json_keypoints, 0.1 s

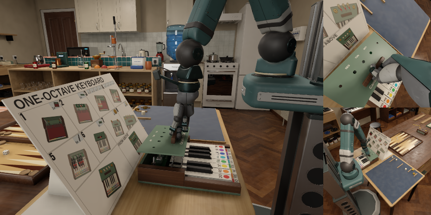R 312 326 101, -8 60 -80, 10 -79 -60, 0, tips 44 64 105, 20 47 120, 6 40 64. Base. Camera 163 828 341, 37 -89 -28, -93 -38 -1
{"arm": {"points": [321.0, 254.2, 197.1, 310.9, 333.9, 107.4, 312.9, 318.0, 95.4], "thumb": [43.8, 63.9, 104.9], "index": [19.8, 46.9, 119.8], "middle": [5.6, 40.0, 63.8]}, "base": [0.0, 0.0, 0.000]}

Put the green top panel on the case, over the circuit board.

{"arm": {"points": [320.9, 254.3, 193.0, 310.8, 334.0, 103.3, 312.9, 318.2, 91.3], "thumb": [31.8, 62.0, 109.0], "index": [20.3, 48.0, 119.9], "middle": [5.5, 40.0, 64.4]}, "base": [0.1, 0.0, 0.000]}
